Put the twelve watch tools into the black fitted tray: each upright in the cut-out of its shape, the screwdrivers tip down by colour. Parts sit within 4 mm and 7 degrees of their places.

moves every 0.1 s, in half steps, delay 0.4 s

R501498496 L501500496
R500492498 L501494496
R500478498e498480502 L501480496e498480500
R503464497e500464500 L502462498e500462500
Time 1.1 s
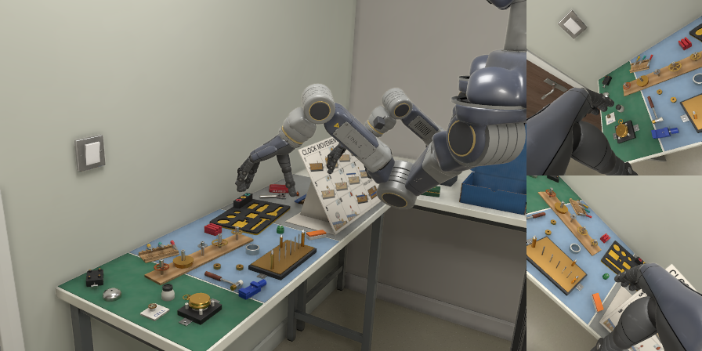C517 R564605593500600500408500538096t515488623i521606624m504606625r487607622l472604602e643597619 L503594519500600500592500462096t515512623i521394624m504394625r487393622l472396602e581592523

R503454497e498456502 L502452498e498454502
R503452497e495458503 L503452497e496456501
R501458496e498460500 L501460496e498460500
R501474496e507470495 L501474496e505470497
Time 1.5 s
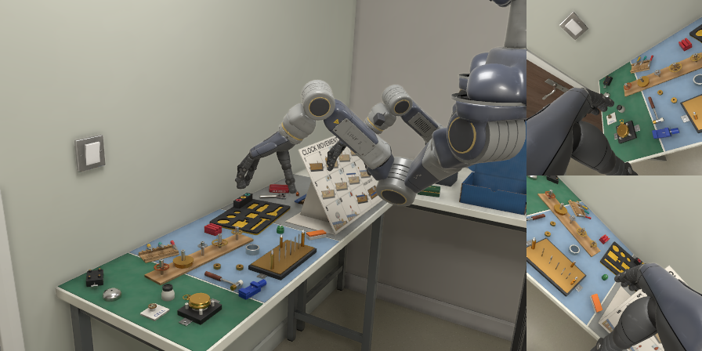C517 R564601593500600500408500538096t515488623i521606624m504606625r487607622l472604602e643592619 L503589519500600500592500462096t515512623i521394624m504394625r487393622l472396602e581587523

hold
hold
hold
hold
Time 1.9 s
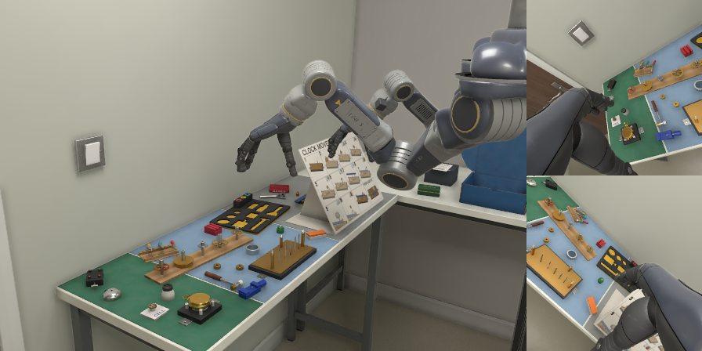C517 R564593593500600500408500538096t515488623i521606624m504606625r487607622l472604602e642585619 L503581519500600500592500462096t515512623i521394624m504394625r487393622l472396602e581580523

hold
hold
Ri501500500r500495501
Rm501500500r500472499l501485506
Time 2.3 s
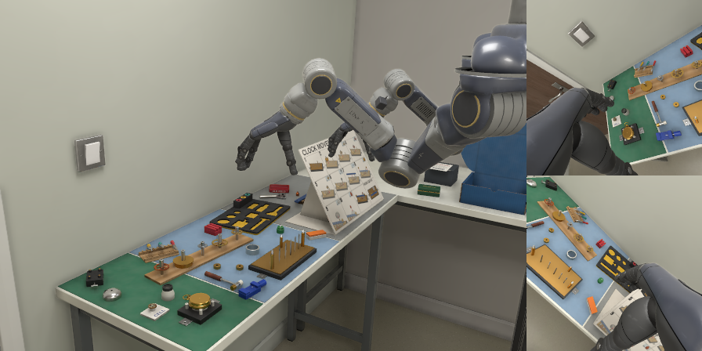C517 R564592593500600500408500538096t515488623i521606624m504606625r487607622l472604602e644584619 L504581519500600500592500462096t515512623i521394624m504394625r487393622l472396602e582579523

Ri502500500m502500500r501441477l505454502
R500498498r502443452l507438477
Rr504469449l505456453
Rl502484461
Rl501500480
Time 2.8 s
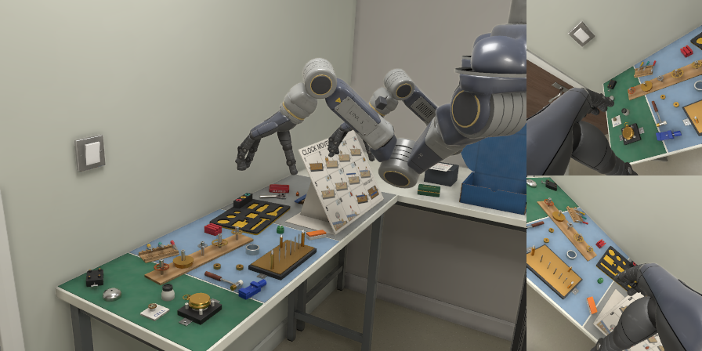C517 R564592593500600500408500538096t515488623i522605624m505606625r487585622l473594607e643584619 L504580519500600500592500462096t515512623i521394624m504394625r487393622l472396602e582579523

hold
R500506500502498500500t500506501i500490501m500493500l501500497
R492524507502490498500t500512501i500486501m500488500
R484546515504482499500t500508501i500494500m500488500
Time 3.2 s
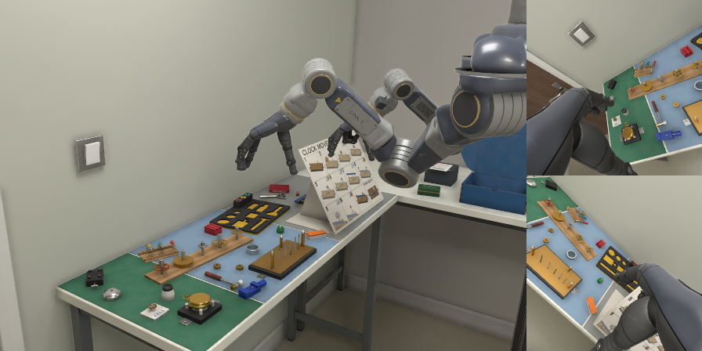C517 R564592593500600500408500538096t515488623i523606624m506606625r490540567l478539563e643584619 L503580519500600500592500462096t515512623i521394624m504394625r487393622l472396602e581579523

R476566524506474499500t500506500i501496500m500495500
R471582529509468498500i500499500r500501499e540510484
R471590531511466498500t500507501i500495500m500498500r500501498l500500499e533504489
R473594531510466500500t500502500i500499500m500499500r500500499l500501500e526502491
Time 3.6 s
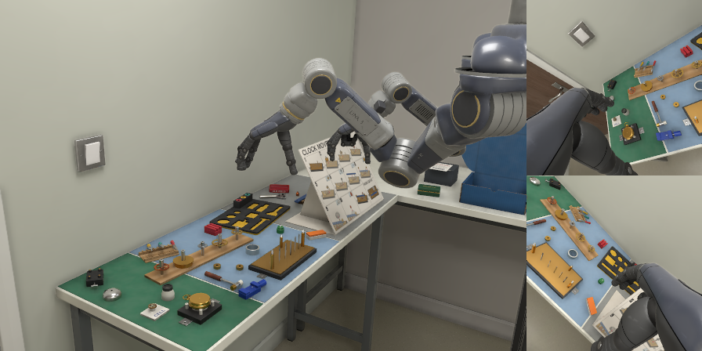C517 R562596594501600501406501533084t515497624i523594625m506597625r490540567l479539560e645585618 L504580519500600500592500462096t515512623i521394624m504394625r487393622l472396602e581579523

R475594529508464502500t500507500i500497500m500496500r500500499l500500499e517500498
R476592527508464502500t500499500i500501500m501499500r500500501l500500501e505496503
R476588527510464502500t500498500e494490511
R473582529510464502500m500501500
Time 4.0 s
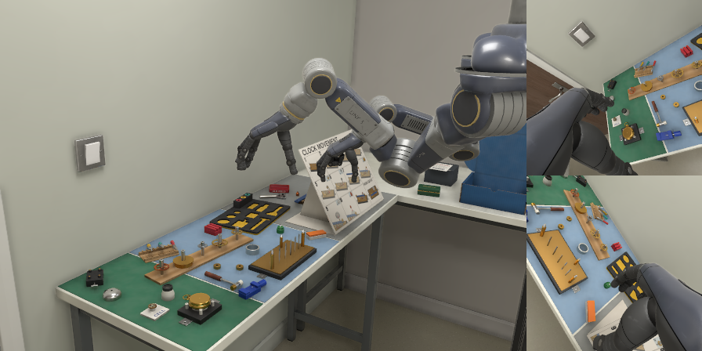C517 R556615602502600508401501510074t515502625i523591625m506593625r490540565l479539559e653587614 L504580519500600500592500462096t515512623i521394624m504394625r487393622l472396602e582578523

R471576529509464504500
R472572527509468504500
R479572522507474504500
R487568514505482503500
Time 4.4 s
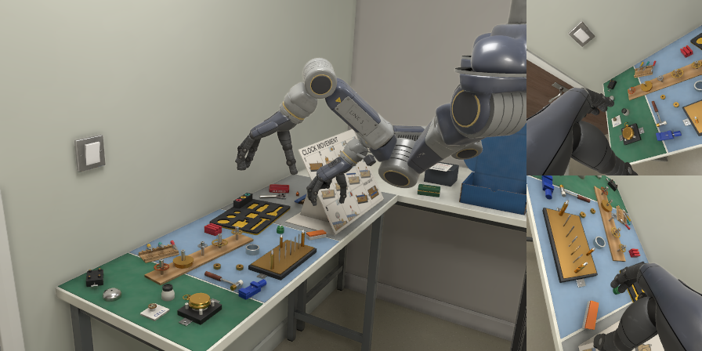C517 R550635609498599514401501483074t515503625i524591625m507591625r490540566l478539560e655586615 L504580519500600500592500462096t515512623i521394624m504394625r487393622l472396602e581578523

R493550505
R498530500
R501512496500498500500
hold
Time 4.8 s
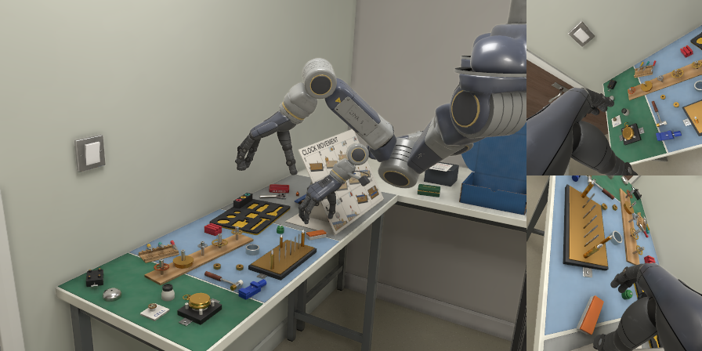C517 R545652615493598519408500462074t515502625i524591625m506592625r490540566l478539560e648584618 L503581519500600500592500462096t515512623i521394624m504394625r487393622l472396602e581579523

hold
hold
hold
hold
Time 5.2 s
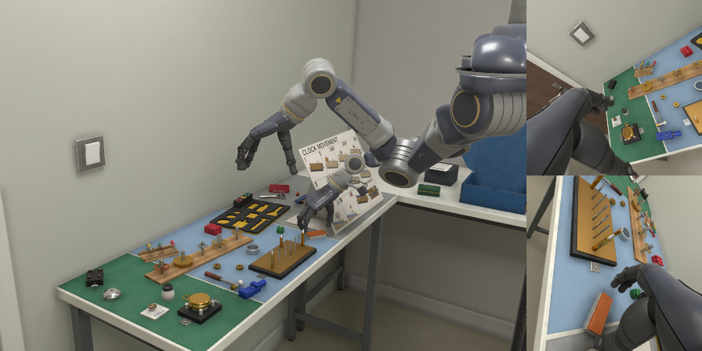C517 R544658615492598519409500459074t515502625i524591625m506592625r490540566l478539560e645586617 L504580519500600500592500462096t515512623i521394624m504394625r487393622l472396602e582579523

R503496497
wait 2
R500510498
R500522498e490504498
R501524496e491504496
R500522498e493506494
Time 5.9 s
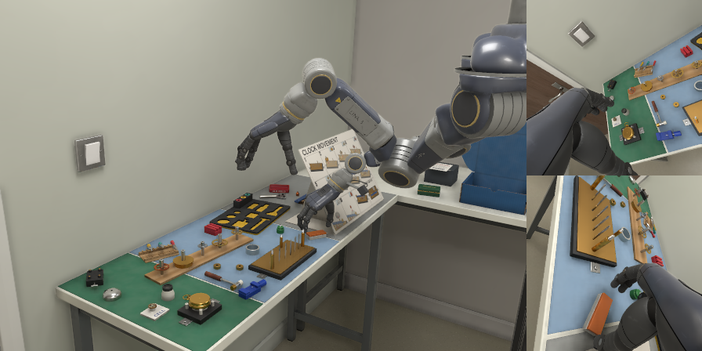C517 R544658615492598519409500459074t515502625i524591625m506592625r490540566l478539560e646586617 L504580519500600500592500462096t515512623i521394624m504394625r487393622l472396602e581579523

R501512496e495504497
Re498500500
hold
Rt500503500i500496500m500496500
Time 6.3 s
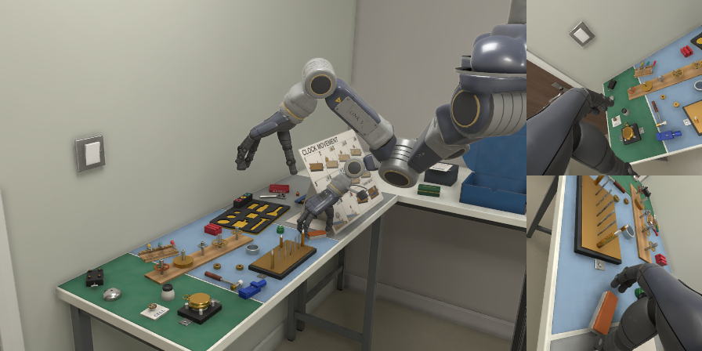C517 R544662615492598519409500459074t515502625i524591625m506592625r490540566l478539560e644586616 L503580519500600500592500462096t515512623i521394624m504394625r487393622l472396602e581578523

Rt500504500i500495500m500495500
Ri500495500m500495500
Rt500504500i500495500m500495500
Ri500495500m500495500
Rt500503500i500495500m500495500
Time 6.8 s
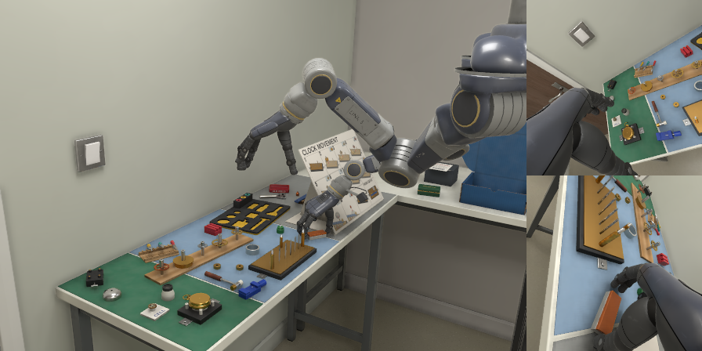C517 R544663615492598519409500459071t515504625i523589625m506590625r490540566l478539560e644587616 L504580519500600500592500462096t515512623i521394624m504394625r487393622l472396602e582579523

Rt500499500i501500500m500495500
Rt500502500i500499500m500499500l500500499
Rt500509500i500496500m500498499r500500498l500500498
Rt500516499i499493500m500496499r500500497l501500497
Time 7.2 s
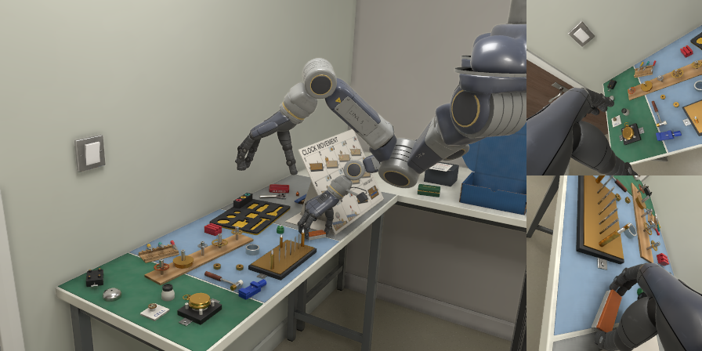C517 R544663615492598519409500459062t515507625i523584625m506584625r490540566l478539560e644587616 L503580519500600500592500462096t515512623i521394624m504394625r487393622l472396602e582579523

Rm500494499r500500497
Rt501515499i499492499m500492499r500500497l501501497
Rr500500497
Rr500500497l501500498
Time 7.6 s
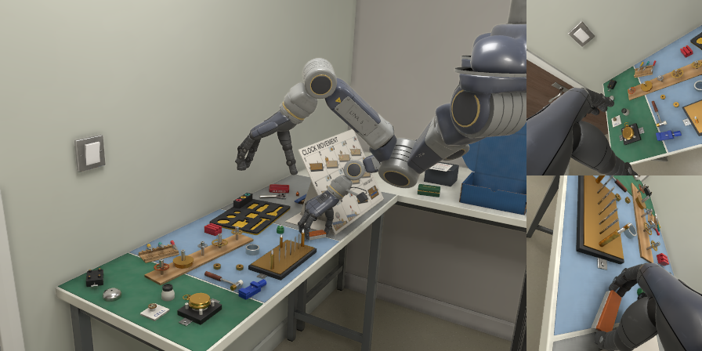C517 R544663615492598519409500459059t515508625i524582626m506583625r490540564l479539558e644587616 L504580519500600500592500462096t515512623i521394624m504394625r487393622l472396602e582579523

Rr500500497l500500498
R500496498
R501482496r500501497l500500498
R503462497
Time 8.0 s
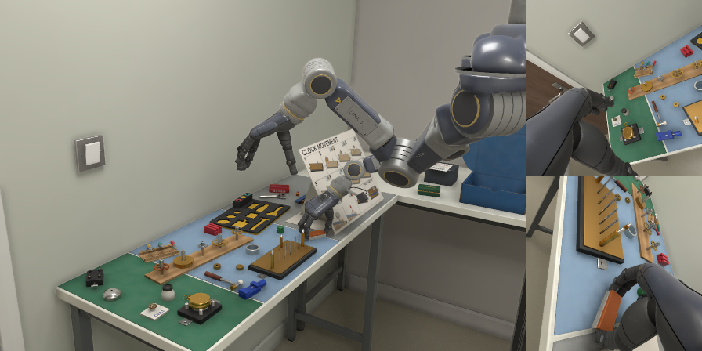C517 R544663615492598519409500459058t515509625i524582625m506582625r490540561l479540555e644587616 L503580519500600500592500462096t515512623i521394624m504394625r487393622l472396602e582579523

R505440495l500501498
R506426493r499501499
R511416486500502500500e520474521
R519412479e525472518
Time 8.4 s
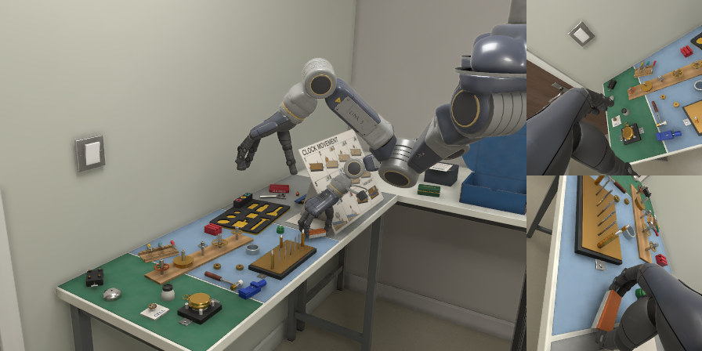C517 R544661615492598519409500459058t515509625i524582625m506582625r490541558l479540553e644587616 L503580519500600500592500462096t515512623i521394624m504394625r487393622l472396602e582579523

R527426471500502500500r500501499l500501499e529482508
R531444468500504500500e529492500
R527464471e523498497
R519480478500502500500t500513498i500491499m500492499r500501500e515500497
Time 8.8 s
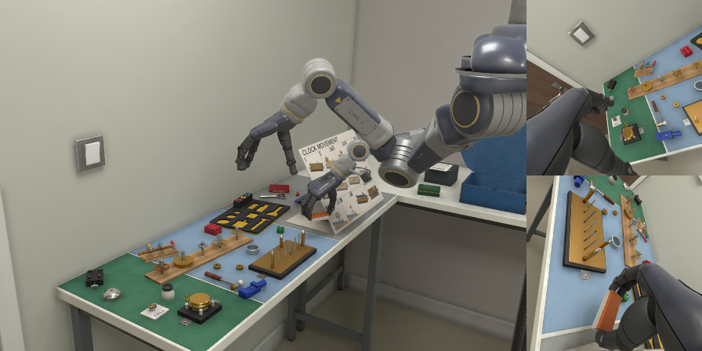C517 R546642613492598519408500460058t515509625i524582625m506582625r490542557l478541551e650581620 L503580519500600500592500462096t515512623i521394624m504394625r487393622l472396602e581579523

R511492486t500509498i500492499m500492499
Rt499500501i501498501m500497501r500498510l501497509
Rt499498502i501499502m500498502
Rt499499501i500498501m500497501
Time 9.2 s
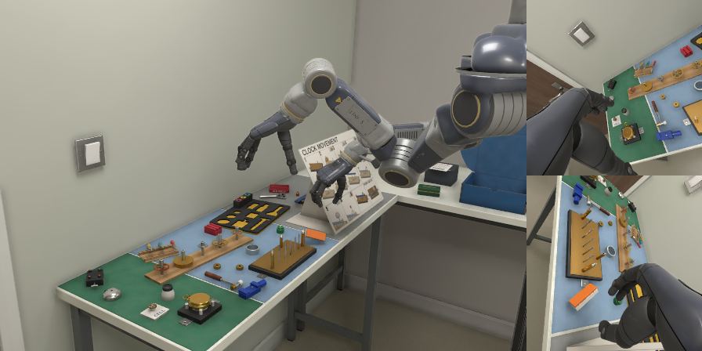C517 R552633607492598519408500462037t516522624i523574625m506575624r490542556l478542551e655580620 L504580519500600500592500462096t515512623i521394624m504394625r487393622l472396602e581579523

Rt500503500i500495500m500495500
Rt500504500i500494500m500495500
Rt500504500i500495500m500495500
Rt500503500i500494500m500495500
